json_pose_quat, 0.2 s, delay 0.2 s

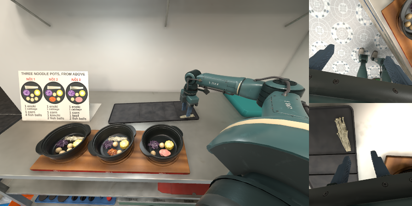R 416 -532 86, 1 1 -100, -92 40 -1, 45. L 508 259 242, 0 0 -100, 0 -100 0, 110. Base. Head -38 35. Camera 99 -54 524, 65 -51 -57, -62 -79 0
{"right": {"position": [0.416, -0.532, 0.086], "rotation": [0.007, -0.549, 0.836, 0.000], "gripper": 0.045}, "left": {"position": [0.508, 0.259, 0.242], "rotation": [0.000, 1.000, 0.000, 0.000], "gripper": 0.110}, "base": [0.000, 0.000, 0.000], "head": [-0.665, 0.609]}

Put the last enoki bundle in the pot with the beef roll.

{"right": {"position": [0.436, -0.579, 0.072], "rotation": [0.005, -0.529, 0.849, -0.005]}}
